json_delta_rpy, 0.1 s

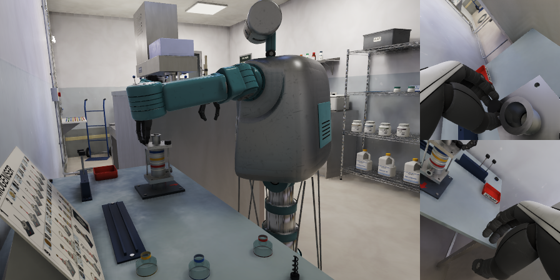R 420 -129 258, 0 0 -100, 71 71 0, 38, tips 14 20 124, 24 73 125, 7 73 125. L 467 268 207, 0 1 -100, -94 35 1, 21, tips 15 -30 125, 24 -66 125, 7 -67 126. Base. Camera -372 1018 393, 56 -81 -18, -82 -57 -3

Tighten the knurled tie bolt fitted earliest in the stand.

{"left": {"position": {"x": -0.1, "y": -0.3, "z": -0.5}, "rotation": {"roll": 0.3, "pitch": 0.2, "yaw": -9.6}, "grip": 0.10, "thumb": {"thumb_x": 1.0, "thumb_y": -11.5, "thumb_z": -2.9}, "index": {"index_x": -0.9, "index_y": 5.9, "index_z": -0.9}, "middle": {"middle_x": -0.8, "middle_y": 4.8, "middle_z": -1.8}}}
